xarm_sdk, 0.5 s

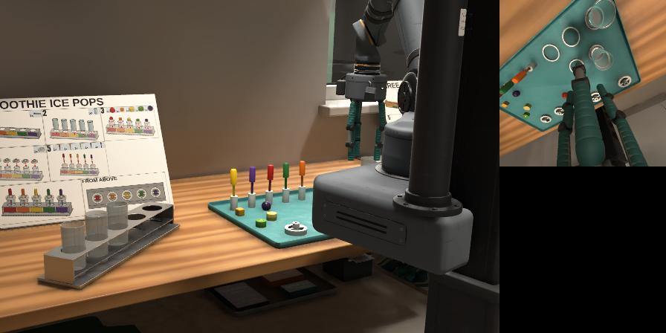R 459 -341 131, -1 2 -100, -3 -100 -2, 62. Base. Camera -497 865 445, 73 -64 -23, -65 -76 2
arm.set_servo_cartesian([458.9, -340.5, 130.7, -179.1, 0.4, -2.0])
arm.set_gripper_position(411)
base.move(0.0, 0.0, 0.0)

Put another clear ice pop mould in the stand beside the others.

arm.set_servo_cartesian([452.7, -401.4, 127.6, -179.5, 0.1, -2.0])
